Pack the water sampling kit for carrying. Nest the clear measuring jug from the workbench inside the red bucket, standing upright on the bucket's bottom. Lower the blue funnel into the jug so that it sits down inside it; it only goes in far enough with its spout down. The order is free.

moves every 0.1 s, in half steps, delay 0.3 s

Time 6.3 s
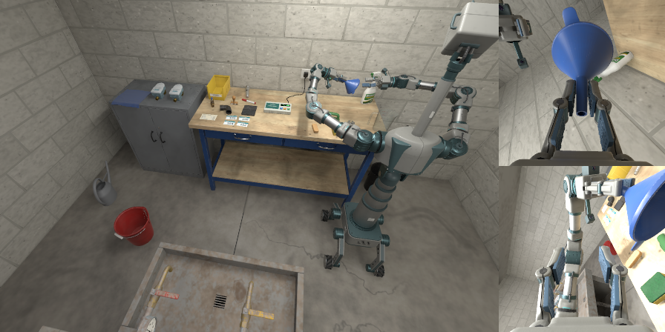C545 R693677612401503513508590542048e811672556 L666682641595529506473579555017e605701565

R475502503479500517500 L451464491495500475500e511524512
R486500498488500513500 L473476490496500485500e509512509
R494498497493500507500 L489486492499500492500e507504509
R500496498 L499490494e507502509
L503494496
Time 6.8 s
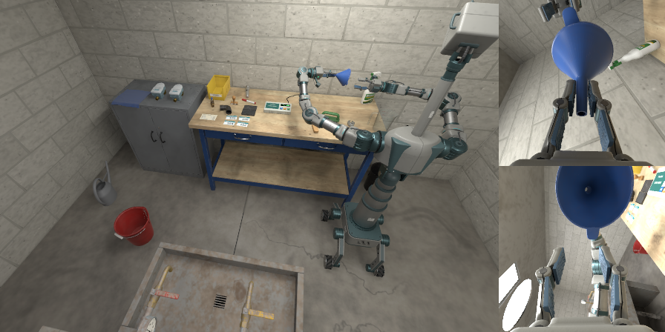C545 R683679614402488514490598519048e806687564 L647672638600503506494586550017e604708565

hold
hold
hold
hold
R505498497 L505498497
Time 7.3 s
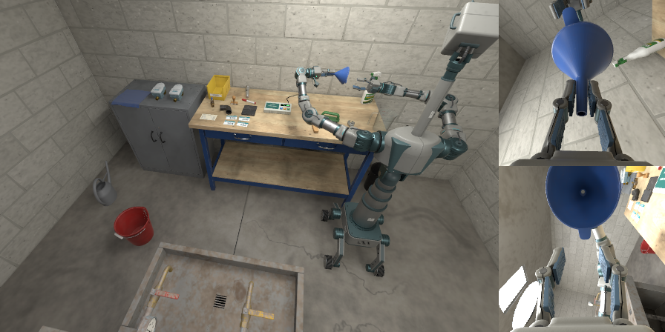C545 R682679614402486514489598517048e806688565 L646670638600501506496586550017e604708565

R507498495 L509498495
hold
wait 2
R492496497
R482496500
R467496502
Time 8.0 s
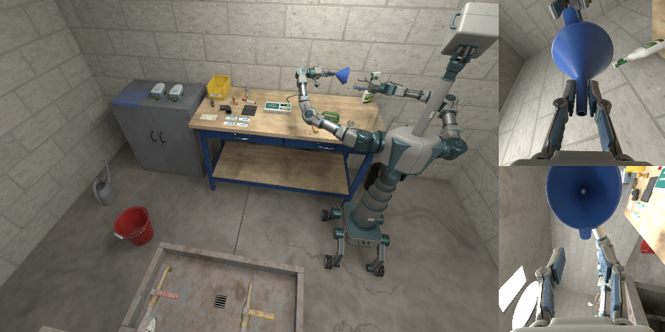C545 R683679614402486514489598518048e806688565 L647671638600501506496586550017e604709565

R453496502
R447496503502500500500
R449496503
R462494501
R476492499500500500460
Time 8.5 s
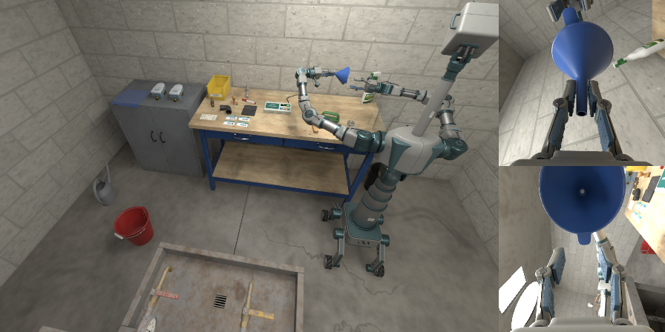C545 R675679615402486514489598518048e797688567 L647671638600501506496586550017e604709565

R488494498500500500460
R496496497500500500460
R502496498500500500466
R503496496
R503496496
